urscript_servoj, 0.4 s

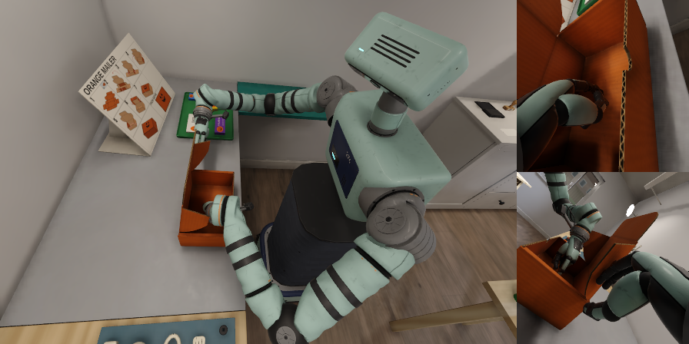R joints 41 44 -13 92 133 -82 -37, 525 -147 884, 7 56 -83, 10 82 56, 32, tips 13 16 105, 17 60 105, 3 62 105. L joints 53 39 -47 110 77 -89 41, 472 59 776, -9 10 -99, -61 78 14, 0, tips 27 -66 79, 23 -93 101, 5 -33 53. Torso joints 174. Base. Camera 454 410 1486, -16 -61 -78, -99 7 14
servoj([0.7123, 0.7618, -0.2220, 1.6137, 2.3252, -1.4286, -0.6476]) # right
rq_move(154) # right
set_thumb([0.013, 0.016, 0.105]) # right
set_index([0.017, 0.060, 0.105]) # right
set_middle([0.003, 0.062, 0.105]) # right
servoj([0.9300, 0.6851, -0.8150, 1.9257, 1.3390, -1.5511, 0.7151]) # left
rq_move(255) # left
set_thumb([0.027, -0.066, 0.079]) # left
set_index([0.023, -0.093, 0.101]) # left
set_middle([0.005, -0.033, 0.053]) # left
set_torso([0.174])
set_base([0.000, 0.000, 0.0000])

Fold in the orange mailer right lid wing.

servoj([0.5836, 0.7106, -0.2617, 1.9519, 1.7631, -1.0434, -0.3214]) # right
rq_move(149) # right
set_index([0.018, 0.064, 0.105]) # right
servoj([0.9413, 0.6734, -0.8349, 1.8964, 1.3525, -1.5719, 0.7182]) # left
set_thumb([0.028, -0.065, 0.080]) # left
set_index([0.025, -0.091, 0.102]) # left
